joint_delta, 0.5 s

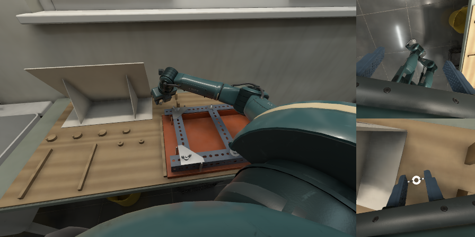R joints 57 51 -57 84 -128 67 35, 615 -354 52, 52 -5 -85, -10 -99 0, 32. L joints 170 85 -134 125 -64 115 -98, 279 366 289, 1 0 -100, 62 -78 1, 110. Torso joints 418. Base. Head -39 43. Camera 94 -52 481, 57 -46 -68, -63 -78 0

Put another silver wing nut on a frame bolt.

R445721556659690456327470 B500500500
